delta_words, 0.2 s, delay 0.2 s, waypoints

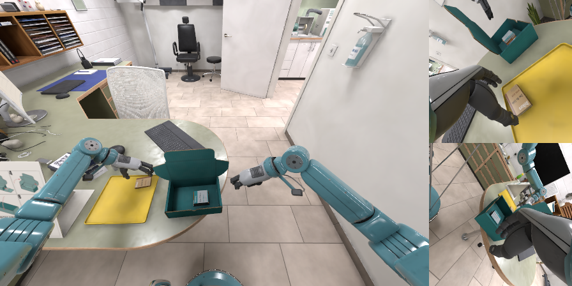R 112 503 282, -10 97 24, -99 -7 -12, 30, tips 15 24 124, 21 69 126, 4 69 125. L -344 561 366, -2 100 8, -98 0 -20, 86, tips 15 3 124, 21 -97 125, 4 -97 126. Base. Camera 1376, 0 70 72, 100 0 0

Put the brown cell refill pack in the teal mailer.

R left 1 open 1t500499500i500500500m500500499 L right 3 down 42 near 3 tipaway 0 close 2t500499500i500501500m500501500 B500500500
